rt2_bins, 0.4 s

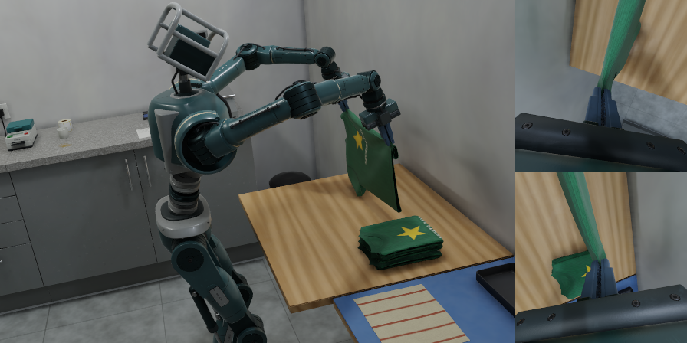R 613 -197 304, 30 0 -95, 95 0 30, 3. L 612 192 305, 30 0 -95, -95 0 -30, 3. Base. Camera -84 -1768 970, 16 91 -39, 97 -22 -11

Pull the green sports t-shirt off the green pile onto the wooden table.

0 101 128 103 128 128 128 255 101 127 102 128 128 128 255 128 128 128
